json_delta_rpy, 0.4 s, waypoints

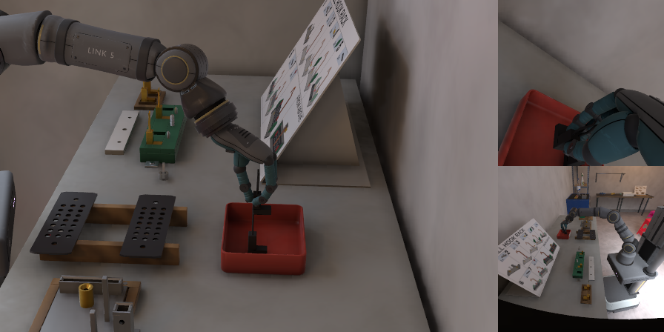R 563 -330 76, 4 -3 -100, 77 -64 5, 4, tips 12 31 105, 20 50 106, 5 45 105. Base. Camera 320 -1296 602, 21 88 -43, 97 -22 3

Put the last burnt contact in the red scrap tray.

{"arm": {"position": {"x": -3.3, "y": 1.2, "z": -14.1}, "grip": 0.00, "thumb": {"thumb_x": 1.3, "thumb_y": 6.8, "thumb_z": -1.9}, "index": {"index_x": -1.4, "index_y": -6.7, "index_z": -2.1}}, "base": {"forward": -0.1, "left": 0.2, "turn_left": 0.0}}
